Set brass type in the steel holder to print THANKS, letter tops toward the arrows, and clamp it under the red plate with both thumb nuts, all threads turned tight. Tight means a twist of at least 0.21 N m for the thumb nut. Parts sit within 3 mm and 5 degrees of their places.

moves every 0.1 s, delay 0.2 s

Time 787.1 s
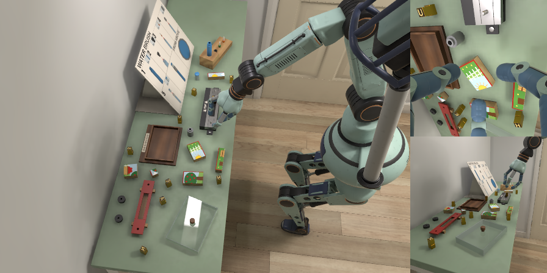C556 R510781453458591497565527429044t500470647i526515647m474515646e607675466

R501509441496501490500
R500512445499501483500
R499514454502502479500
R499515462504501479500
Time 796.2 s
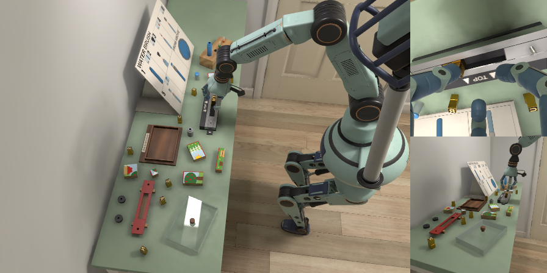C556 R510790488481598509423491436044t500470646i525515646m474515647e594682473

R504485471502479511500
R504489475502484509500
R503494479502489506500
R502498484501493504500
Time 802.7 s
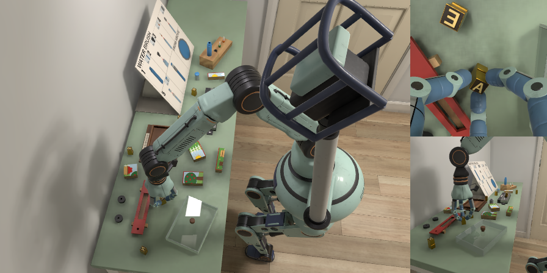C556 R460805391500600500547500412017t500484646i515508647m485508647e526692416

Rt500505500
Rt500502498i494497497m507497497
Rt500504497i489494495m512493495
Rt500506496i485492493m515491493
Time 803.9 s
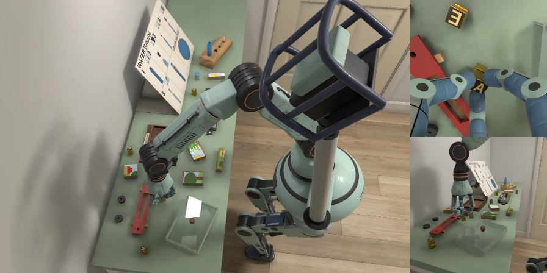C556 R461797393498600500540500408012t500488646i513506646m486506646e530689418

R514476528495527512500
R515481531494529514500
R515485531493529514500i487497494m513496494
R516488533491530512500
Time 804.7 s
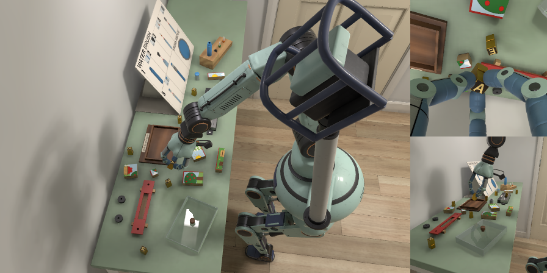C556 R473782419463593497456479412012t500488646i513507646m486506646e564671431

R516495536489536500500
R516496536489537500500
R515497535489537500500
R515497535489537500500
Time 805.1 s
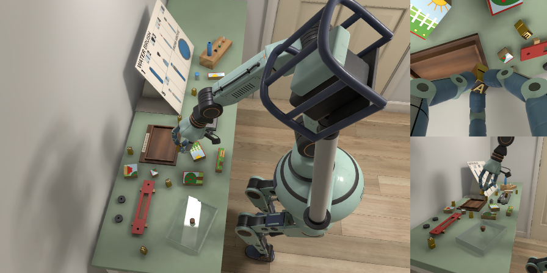C556 R480780434461592502419466453012t500488646i513507646m486506646e573669432

R515498535489537500500
R515499535490537501500
R515500535490536502500
R516501536490537503500
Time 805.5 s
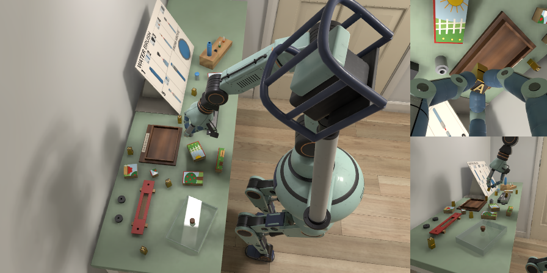C556 R486779449463592508408462509012t500488646i513507646m486506647e577669431

R516502536491537502500
R516503536491537501500
R516504537491536500500i487498495m514497494
R515505537491534497500
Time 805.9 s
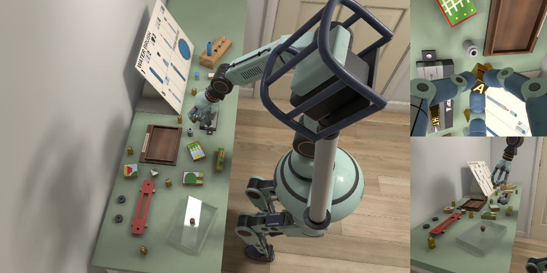C556 R494780465466593514430465562012t500488646i513507646m486506647e578669429

R514506535490533493500
R514508534490531490500
R513509533491529489500
R513512533492528488500
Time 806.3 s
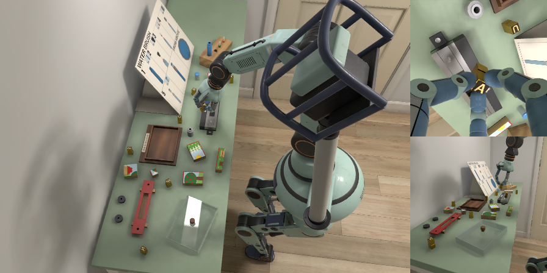C556 R501782480481597513467481593012t500489645i513508647m487507647e570670433

R512516532493526489500i486497494
R510522526495523492500
R508525519497520495500
R504521510499512497500t500505498
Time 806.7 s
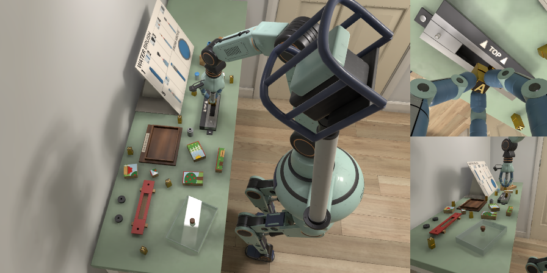C556 R507790493499600505504495600012t500489645i513508647m487507647e558675444

R501516503500504499500
R500508500t500504498
hold
Rm515496493
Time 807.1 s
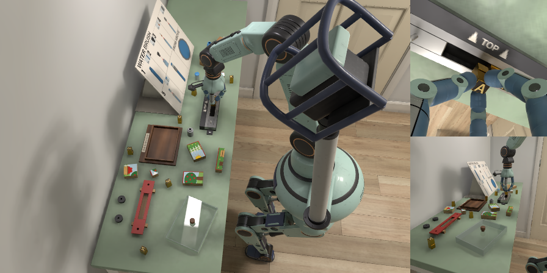C556 R508797496502600503515496599012t500489646i513508647m486507647e553678448

R500500500
hold
R500502501501500500500
R499504502503499499500
R499505502
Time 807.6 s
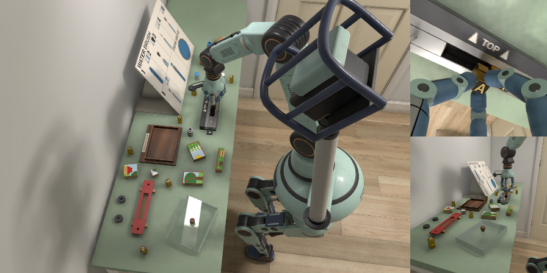C556 R508797496502600504515496599012t500489646i513508647m487507647e553678448

R499505501
R500505501
R500505501
R500505501
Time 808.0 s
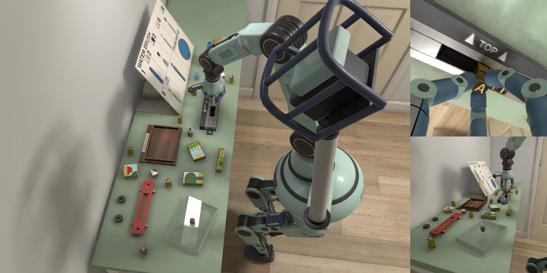C556 R507799497503600506514493599012t500489646i513508647m487507647e552679449

R500506501
R500506500
R500505500t500503498
R500505501
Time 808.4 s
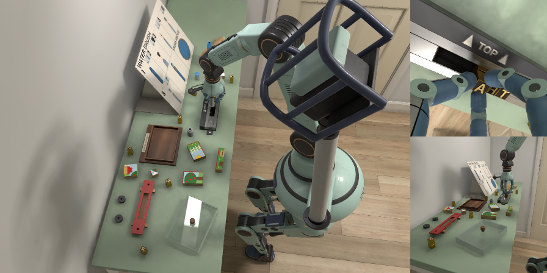C556 R508802497503600506514494599012t500489646i513508647m487508647e551679451

hold
hold
R500500500m515497493
hold
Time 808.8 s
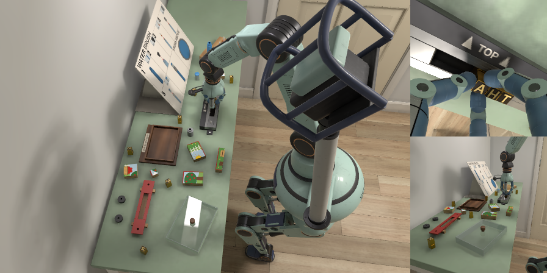C556 R508803497503600506514493599012t500488645i513508647m486507647e550680451

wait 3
Rt500503499
Rt500502499i493499497m508498497
Rt500500499i499500500m501500500
Rt500498500i502501500m498501500
Rt500496500i503502500m497502500
R500495500t500488500i509506499m492506499
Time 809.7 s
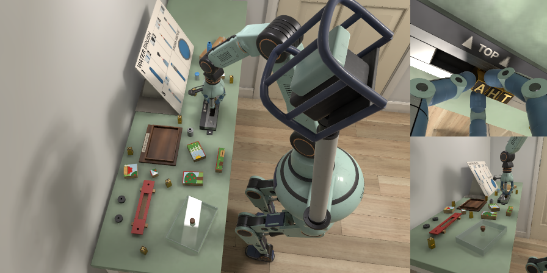C556 R508803497503600506514493599015t500487645i514508647m485508647e550680451

R500486500500499500500t500485501i513508500m487509499
R498476494501497501500i510506500m490506500
R494468484501494502500t500493501i505503500m495503500
R489467470502490506500
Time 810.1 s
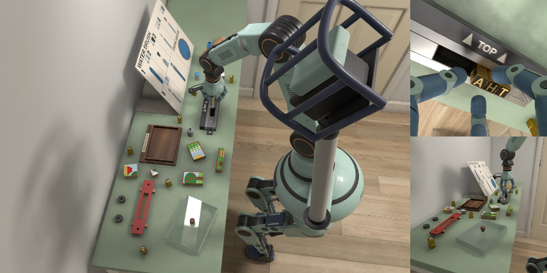C556 R507797496502600507512493599041t500473646i525515647m475515646e553678448

R484470457504487510500
R481475447505484513500
R479480442505482515500
R479485442504481515500
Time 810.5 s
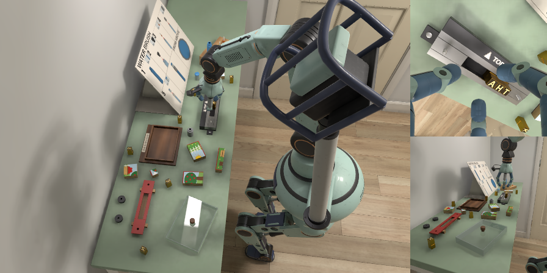C556 R500784479487598512494487599044t500470647i526515646m474515647e567671435

R478488440503480514500
R478491440502479510500
R477493441501479505500
R476495440500478502500
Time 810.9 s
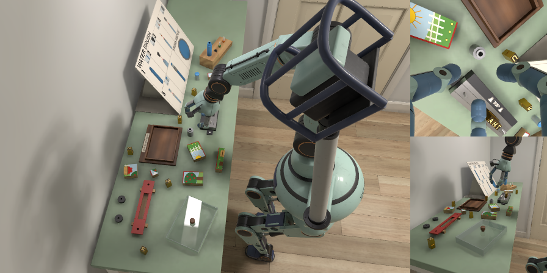C556 R490778454465593511469477592044t500470647i526515646m474515647e579669430

R476497439500478501500
R476498439501478501500
R476499438501477501500
R476501439502477501500
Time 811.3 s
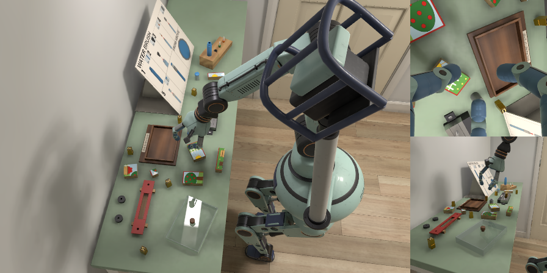C556 R480776428461592502442474577044t500470647i526515646m474515647e574669432

R476502440502478502500
R477504440502478502500
R477505439502478502500
R476507439503479500500
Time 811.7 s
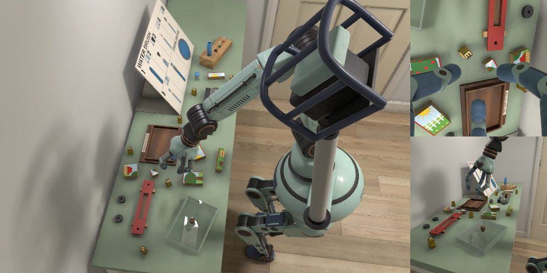C556 R469777402460592493421470553044t500470647i526515646m474515647e562672429

R475509439504480496500
R475511440506480491500
R475513440508481486500
R476516443509483484500
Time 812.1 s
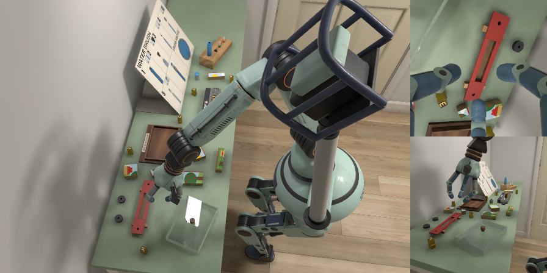C556 R459780376470595489407473524044t500470647i526515646m474515647e545679418

R477520445509485483500
R481523453508487486500
R486525464505490491500
R491523477502493495500
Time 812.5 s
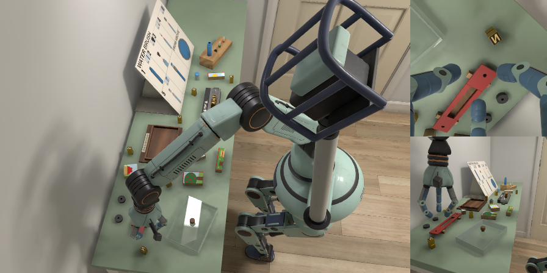C556 R449787353495600498400495499044t500470647i526515646m474515647e523701398

R495519489501495498500
R498513496
hold
hold
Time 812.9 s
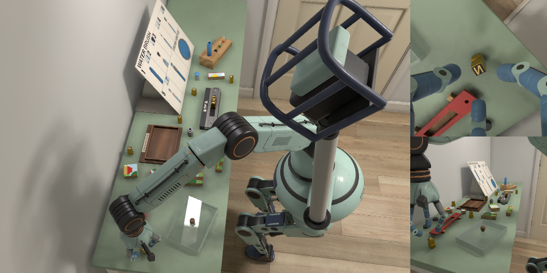C556 R447796346500600500400500492044t500470647i526515646m474515647e517712392

hold
R499507500499501500500t500505500i496498500m504498500
R498514500499502500500
R498517500500502501500t500505500i496498500m504498500
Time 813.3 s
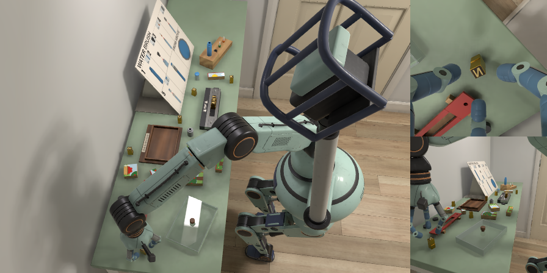C556 R447797346500600500400500492043t500471647i525515646m474515647e517712392

R499516500500502501500t500505500i496497500m504497500
R500512500t500505500i496497500m504497500
R499508500t500505500i496497500m504497500
R499504500t500505500i496498500m505498500
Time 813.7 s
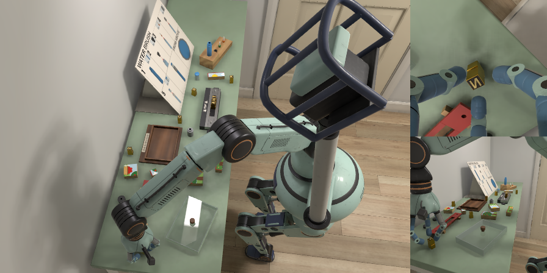C556 R446803346499600500400499495030t500478647i520512646m479512647e515714391

Rt500505500i496498500m505498500
Rt500505500i496498500m505498500
Rt500505500i496498500m505497500
Rt500500499i496497500m500499500
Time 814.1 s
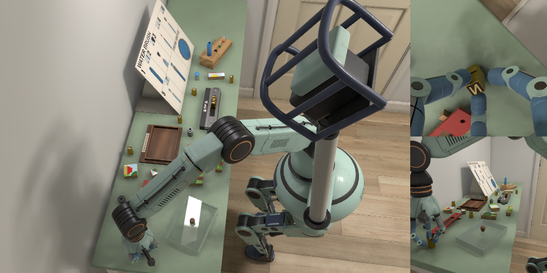C556 R446804346499600499400499495020t500484647i516509647m484510647e515715391

Rt500499499i496497500
Ri496497500
Ri495498500
Ri495498500
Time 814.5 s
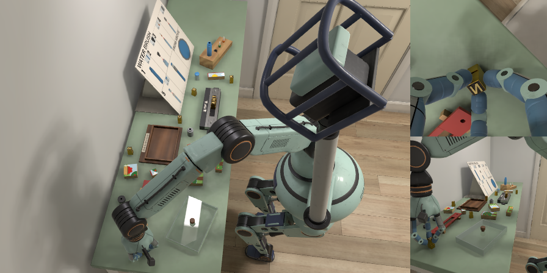C556 R446804346499600499400499495017t500483646i512506647m484509647e515715391

Ri495498500
Rt500501500i498499499m503498499
Rt500505498i495497496m508496496
Rt500506497i494496495m510495495
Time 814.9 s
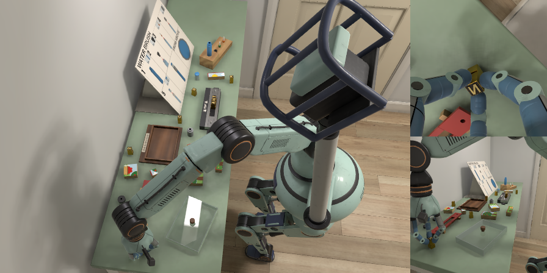C556 R446804346499600499400499495014t500483646i508505647m484509647e515715391

Rt500507497i494496496m509495496
Rm507495497
Rm507494497
hold
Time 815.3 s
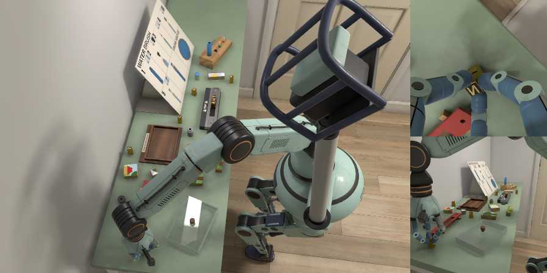C556 R446804346499600499400499495011t500484646i507504646m487509646e515715391

hold
R500490500i494497497m507493496
R501479502500499500500t500507497
R504470509499499502500i494496496m508493495
R508465519498499504500i493496496m509493495
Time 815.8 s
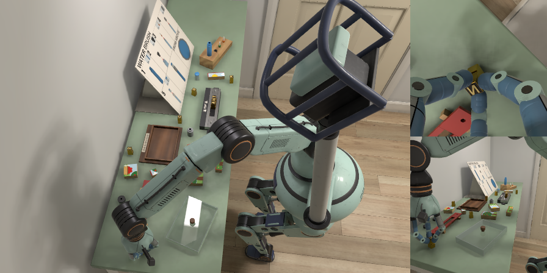C556 R446802346499600499400499495011t500484646i507504646m486508647e516713392

R514465534496498509500t500508496i492495495m510492494
R520469547495497514500t500509496
R524475554495497517500
R525480557495497517500i493496496
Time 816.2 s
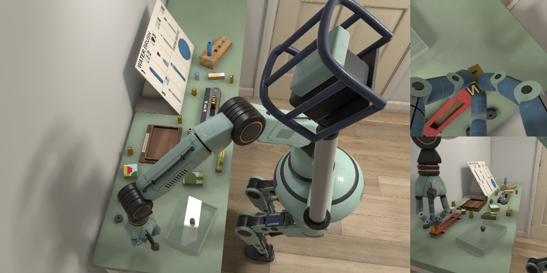C556 R450788357489599495401488492010t500484646i507503645m487508646e529692405

R526485558497497515500
R526489558500497512500
R525491558503497508500
R525492559505498503500
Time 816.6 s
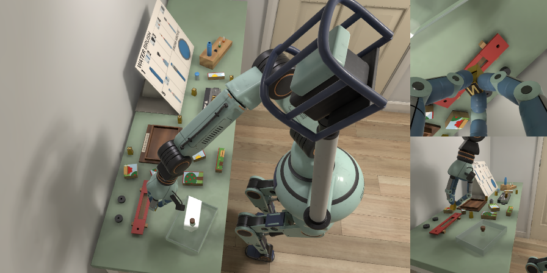C556 R461780381465593488407464489010t500484646i507504645m487508646e551676423

R524494558507498500500m509491494
R523496558508498499500
R523497558508498499500
R524498559508498499500
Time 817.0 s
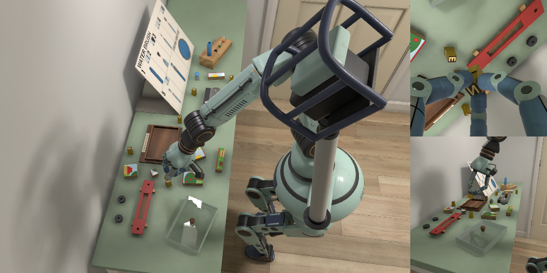C556 R472777407460591493410459482010t500484646i507503645m487508646e567671431

R524500559508498498500
R523502558509498498500
R523503559509498497500
R523504559509498496500
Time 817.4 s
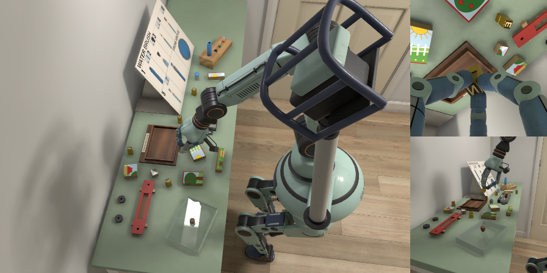C556 R483776432461592501411462475010t500484646i507503645m486508646e579669431

R523505560508498492500
R523507559507499488500
R522511560505499483500i494496497m509491494
R521514559503499480500
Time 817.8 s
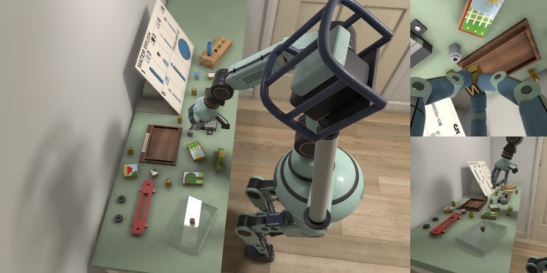C556 R494778457468594510409472468010t500484646i507503645m486508646e579669429

R520518556501499481500
R519522551500499484500
R514526539500499489500
R509528525500499494500
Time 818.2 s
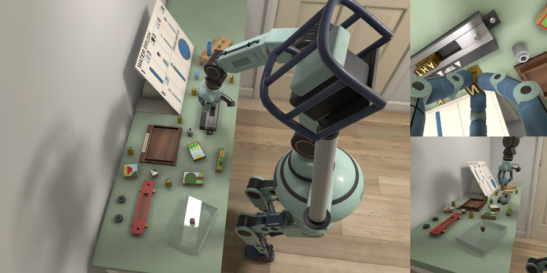C556 R504785482492599512406497465010t500484646i507503646m486507646e564672437

R504523512500499497500
R501517503
R500509500
hold
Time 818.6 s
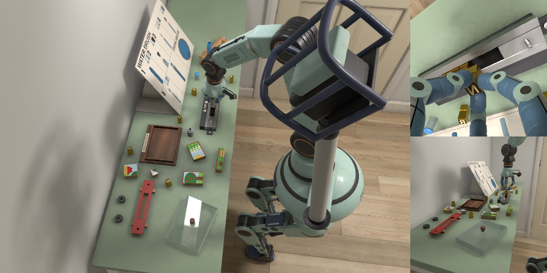C556 R508795491500599511407504464010t500484646i507503646m486507646e557675444

hold
Ri495496497m509490494
R499500500
R499502501
R499504502500499500500
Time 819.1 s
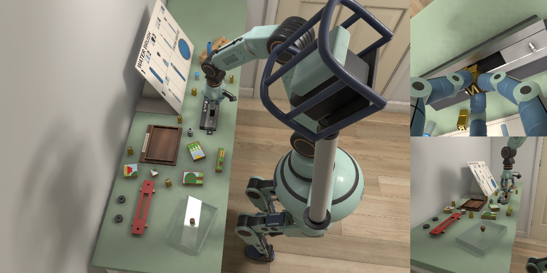C556 R508797491500599511407504464010t500484646i507503646m486507646e556676444

R498505502499498500500
R499505501
R500505501
R500505501
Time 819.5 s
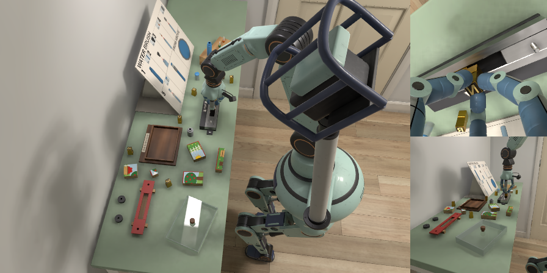C556 R507799491500599510408504462010t500484646i507503646m486507646e554677445

R500505501
R500505501
R500506501i496496498
R500506501
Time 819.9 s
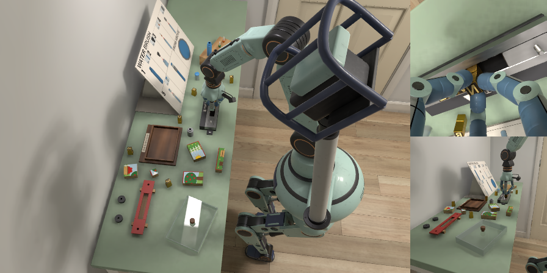C556 R507801492500599510408504462010t500484646i507503646m486507646e553677447

R500506501
R500505500
R500503500
R500500500
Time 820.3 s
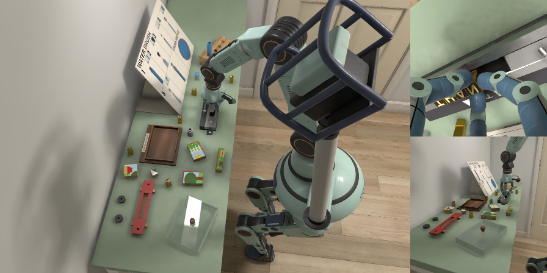C556 R507803492500599510408504462010t500484646i507503646m486507646e552678448

hold
hold
R500500500
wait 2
Rt500505498i498498499m505495497
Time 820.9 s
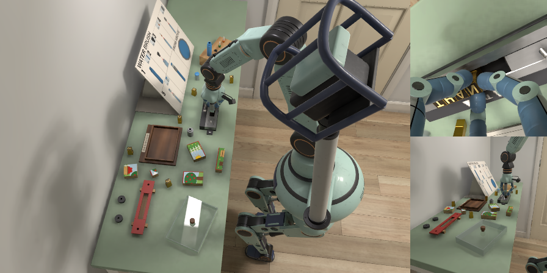C556 R507803492500599510408504462011t500483646i507503647m486507647e552678448

Rt500501500i499500500m501499500
Rt500498500i502501500m498501500
R500499500t500496500i504502500m497502500
R500491500t500491500i513507500m492504500
R501481501501500501500t500484500i518511500m487508500
R504472506503502506500t500490500m491506500
R508469513505504511500t500496500
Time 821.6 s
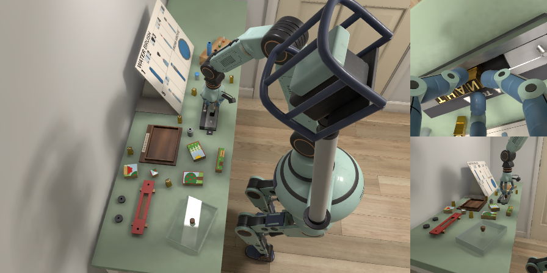C556 R507799492499599511408503462030t500474647i517509646m479511647e555677446

R514470523507506515500m499501500
R519474533509508516500
R524481545507511510500
R527488553503513503500
